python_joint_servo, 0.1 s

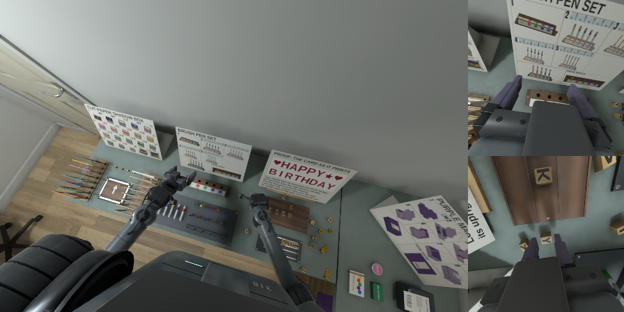R joints -14 4 -31 83 12 -69 107, 265 -89 43, -1 0 -100, -100 -5 1, 34. L joints -46 22 -1 123 1 -35 21, 312 300 229, 67 0 -74, 0 -100 0, 94. Torso joints 781. Base. Camera 210 14 1006, 30 8 -95, 26 -97 0
right.servo_j([-0.243, 0.065, -0.541, 1.453, 0.202, -1.211, 1.867])
right.gripper.move(0.034)
left.servo_j([-0.797, 0.378, -0.024, 2.154, 0.012, -0.618, 0.371])
left.gripper.move(0.094)
torso.move(0.781)
base.move(0.000, 0.000, 0.000)

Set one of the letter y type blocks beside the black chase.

right.servo_j([-0.238, 0.055, -0.529, 1.414, 0.193, -1.182, 1.864])
